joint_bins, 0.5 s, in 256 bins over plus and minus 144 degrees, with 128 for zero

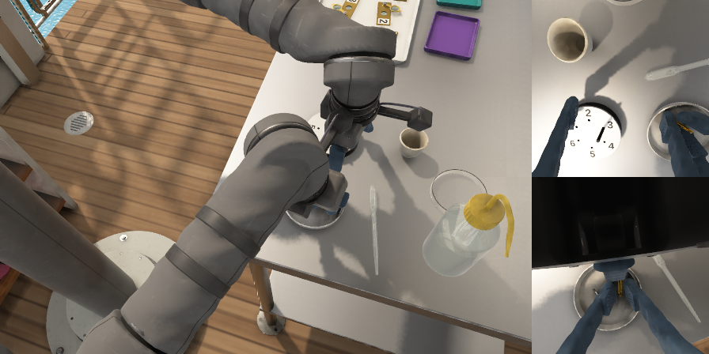R joints 61 24 -62 83 -148 95 141, 643 -60 24, 25 26 -93, 87 -49 9, 14. L joints 81 -4 -86 35 -138 104 -23, 690 24 26, 6 10 -99, -50 -86 -11, 124. Camera 579 -375 640, -5 51 -86, 100 -1 -6

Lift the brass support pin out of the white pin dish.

128 128 128 128 128 128 128 0 128 128 128 128 128 128 128 255
